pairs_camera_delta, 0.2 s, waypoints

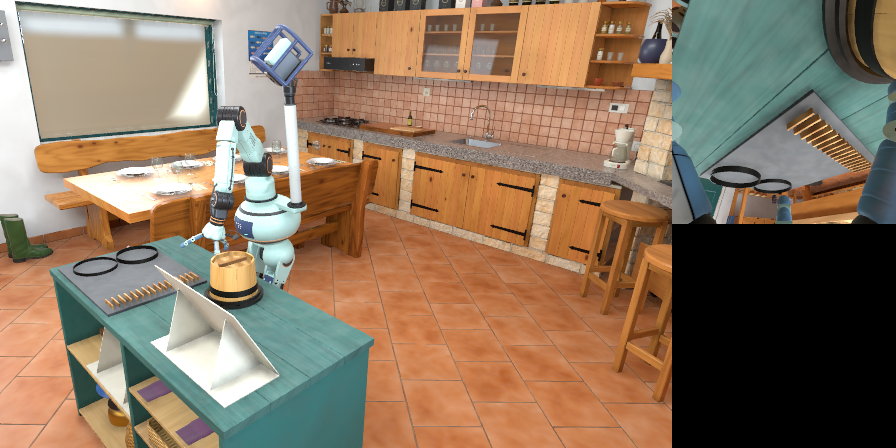R -533 134 1951, -31 91 29, -44 13 -89, 142, tips 0 -108 127, 96 55 129, -96 55 129. Base. Camera 897, 3 -94 -34

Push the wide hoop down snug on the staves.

position x=-1 y=+36 z=+13 rotation rx=-0.6 ry=+0.2 rz=-0.2 thumb thumb_x=+0 thumb_y=-1 thumb_z=-1 index index_x=+0 index_y=+0 index_z=+0 middle middle_x=+0 middle_y=+0 middle_z=+0 | base forward=+0 left=+0 turn_left=+0.0
